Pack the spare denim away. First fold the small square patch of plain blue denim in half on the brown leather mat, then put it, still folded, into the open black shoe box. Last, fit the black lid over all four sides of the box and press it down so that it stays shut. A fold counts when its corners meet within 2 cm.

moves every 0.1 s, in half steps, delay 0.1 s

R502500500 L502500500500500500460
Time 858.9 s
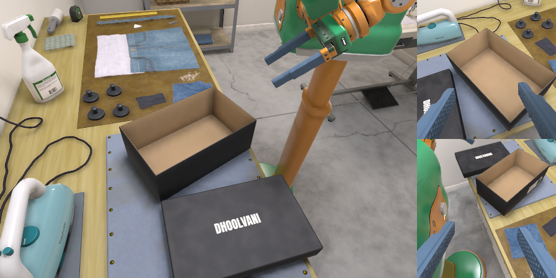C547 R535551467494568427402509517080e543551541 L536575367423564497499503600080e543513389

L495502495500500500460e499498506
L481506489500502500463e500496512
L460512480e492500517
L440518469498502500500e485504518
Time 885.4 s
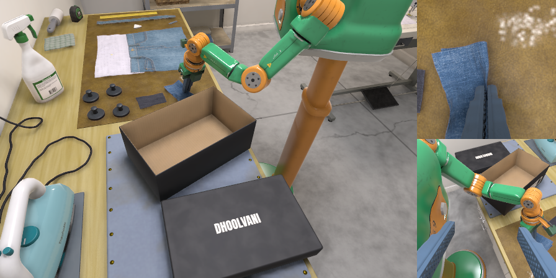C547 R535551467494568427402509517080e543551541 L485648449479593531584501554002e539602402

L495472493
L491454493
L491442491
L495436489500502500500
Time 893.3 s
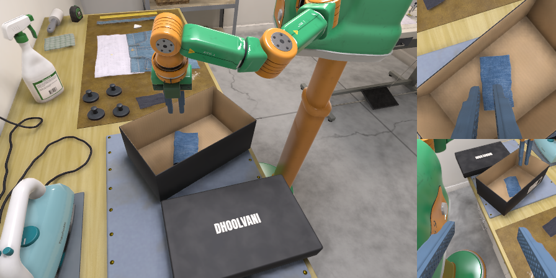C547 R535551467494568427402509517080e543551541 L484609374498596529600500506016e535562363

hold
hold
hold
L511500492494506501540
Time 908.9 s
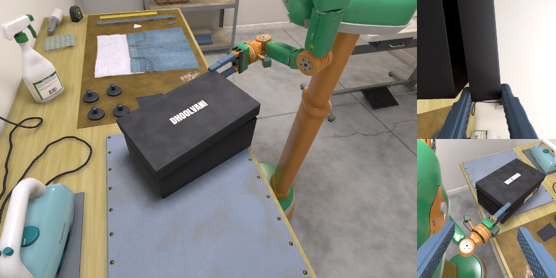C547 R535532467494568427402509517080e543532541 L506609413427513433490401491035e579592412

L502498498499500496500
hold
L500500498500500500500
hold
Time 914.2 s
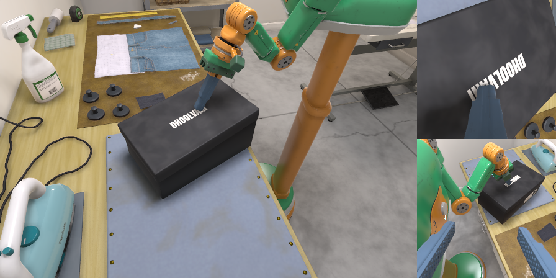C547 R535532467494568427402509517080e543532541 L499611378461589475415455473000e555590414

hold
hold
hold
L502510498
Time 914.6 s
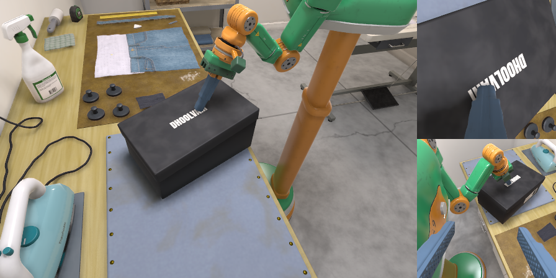C547 R535532468494568427402509517080e543532541 L499612378460588474416454473000e556590413

L502506498
hold
hold
hold
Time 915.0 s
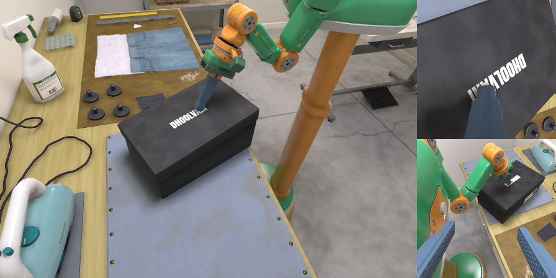C547 R535532467494568427402509517080e543532541 L499612378461588475415455473000e556590413

L506508501
L510508503
L513508506
L515508508
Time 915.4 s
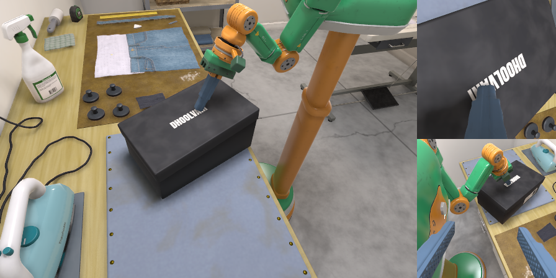C547 R534532467494568427402509517080e543532541 L499612378461588474415454473000e556590413

R506498501 L513508508
hold
hold
hold
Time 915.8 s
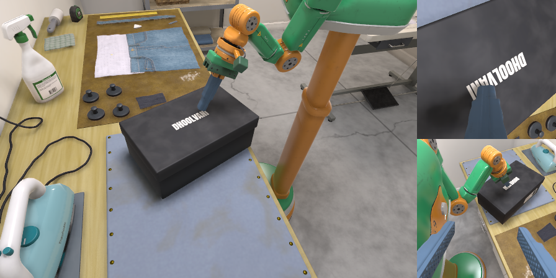C547 R535532467494568427402509517080e543531541 L501613379462589475415455472000e558591414

hold
hold
hold
L504500499
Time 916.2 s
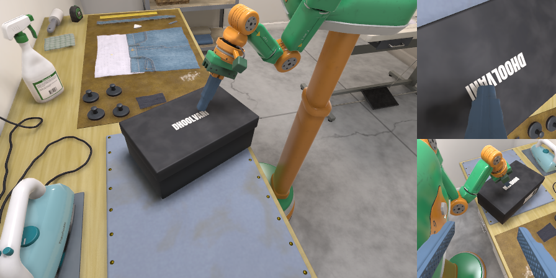C547 R535532467494568427402509517080e543531541 L500613379462589475415456472000e558591414

hold
L502500498
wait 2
L491502491
L480504485
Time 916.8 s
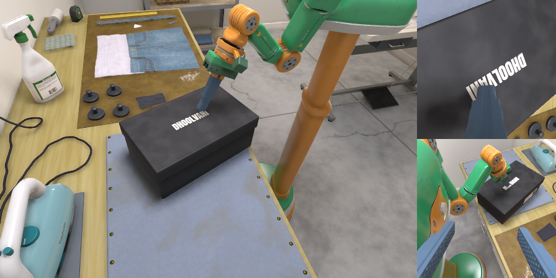C547 R535532467494568427402509517080e543531541 L500613379462589475415456472000e557590414

L484508488
L493514493
L498518498
L502518500
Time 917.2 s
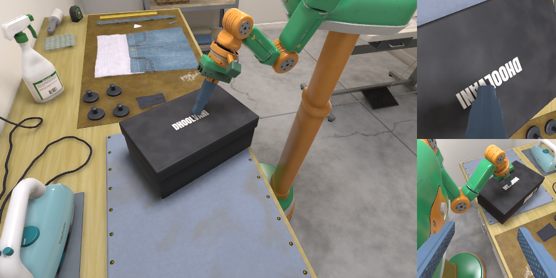C547 R535532467494568427402509517080e543531541 L497615377462589475415456472000e556590412

L504518501
L502524500
L502526498
L502532498
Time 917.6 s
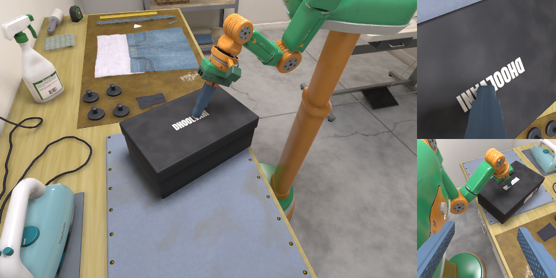C547 R535532468493568427402508517080e543531541 L497617377460588474416454473000e558591413

hold
hold
hold
L500532498
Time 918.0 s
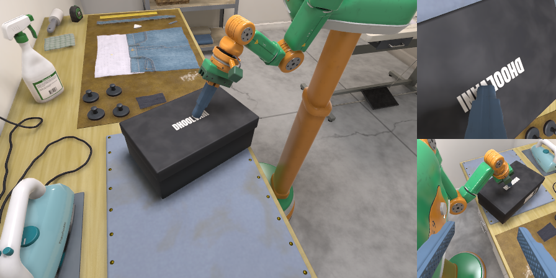C547 R536532468493568427402508517080e543531541 L497617377459587474416452473000e559591413

hold
L500534498
L500540498
L500548498
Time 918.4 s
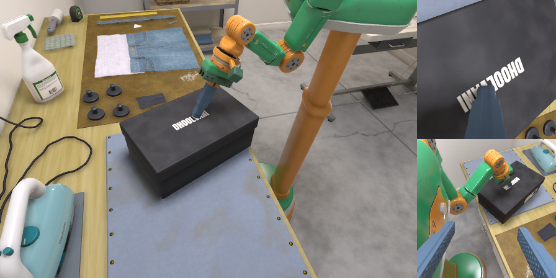C547 R536532468493568427402508517080e543531541 L497617377458587474417452473000e558591413

hold
L491506493500500498510
L491506493500500498505
hold
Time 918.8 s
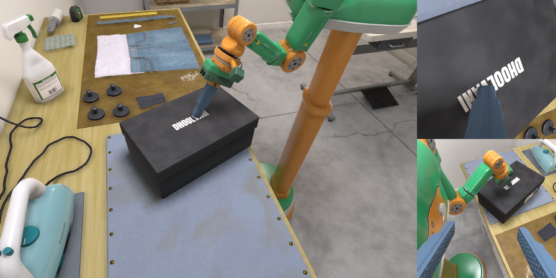C547 R536532468493568427402508517080e542532541 L497616377457586473418450473001e559591413

L499514496
hold
R495502495 L495510495500500498540
L495502495500500498540
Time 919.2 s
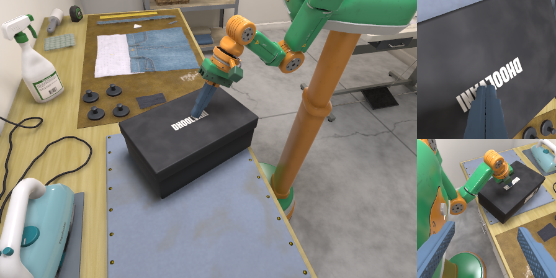C547 R536532468493568427402508517080e543531541 L496616376457586473417450473000e559591413

L499492496500500498540
L508478499503500496540
L512460498503500494540
L513440496503500492522e439478489
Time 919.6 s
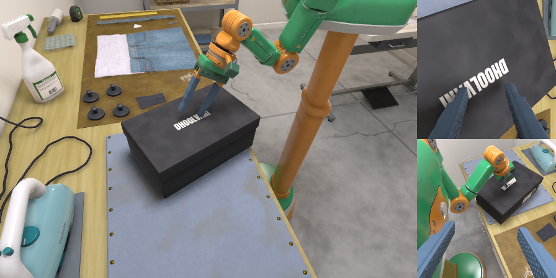C547 R534532467494568427402509517080e543532541 L494611376458587474417451473070e554590411

L501418490501500492500e398444538
L493418491503500492500e380412574
R494502501 L492428499503500490500e398402564
L496442499501500492500e432418537
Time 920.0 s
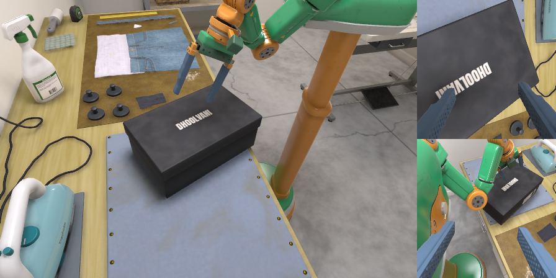C547 R536532467493568427402508517080e543531541 L495597374461589476415455472080e537580418

L501458496501500494500e461442519
L505476495e480468509
L507490497
hold
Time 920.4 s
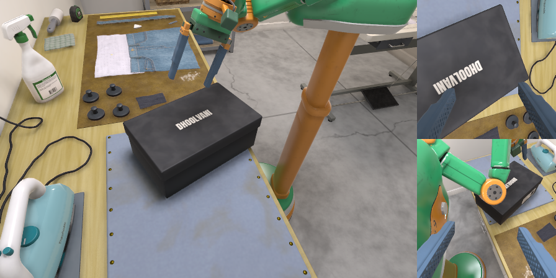C547 R535532467494568427402509517080e543531541 L494588374466591477413460472080e527567423

hold
hold
hold
hold
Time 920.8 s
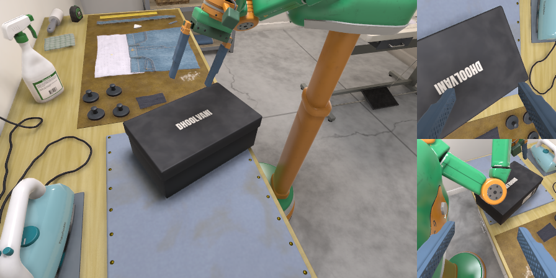C547 R535532467494568427402509517080e543531541 L494588374466591477413460472080e527567423

hold
hold
hold
hold
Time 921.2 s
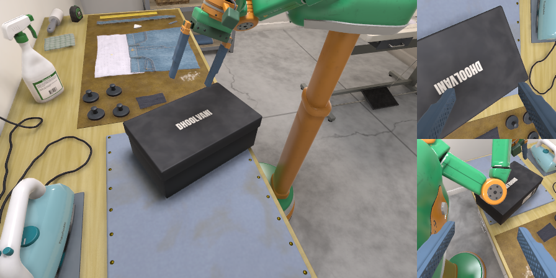C547 R535532467494568427402509517080e543531541 L494588374466591477413460472080e527567423

hold
hold
hold
hold
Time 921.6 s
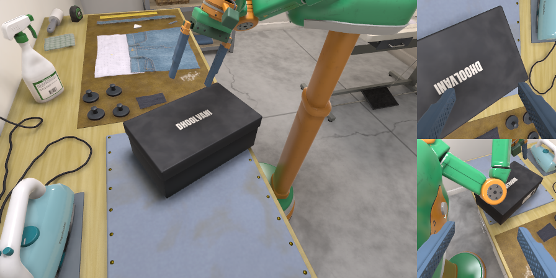C547 R535532467494568427402509517080e543531541 L494588374466591477413460472080e527567423

hold
hold
hold
hold
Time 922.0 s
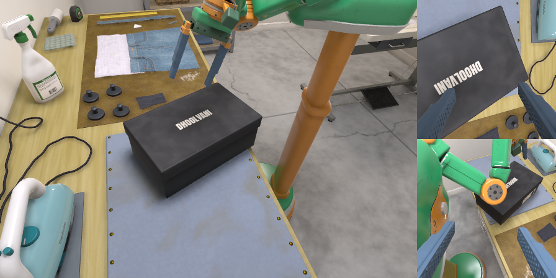C547 R535532467494568427402509517080e543531541 L494588374466591477413460472080e527567423

done
